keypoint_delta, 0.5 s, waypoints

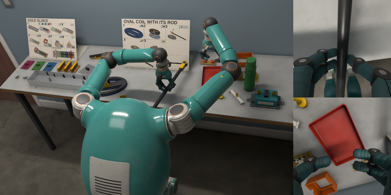R 182 1095 1370, 1 100 2, -82 0 58, 35, tips 0 -27 130, 12 25 131, -12 25 130. L -80 1149 1243, 3 100 2, 87 -1 -50, 13, tips 0 15 144, 12 -15 146, -12 -14 146. Base. Camera 1234, -11 69 72, 99 16 0

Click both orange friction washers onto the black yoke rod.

R500511521494500501501500495t500501500i500500500m500500500 L493499482486501501515500498t500471484i500523489m500522490 B500500500
